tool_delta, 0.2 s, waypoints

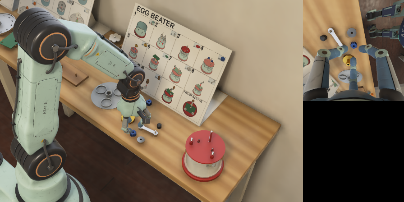R -67 1111 841, 1 100 0, -100 1 -7, 32, tips 0 -24 147, 21 12 146, -21 12 146. Base. Camera 1170, 0 76 65, 100 0 0

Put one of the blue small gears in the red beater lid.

R501500502500500500501t500500500i500500500m500500500 B500500500
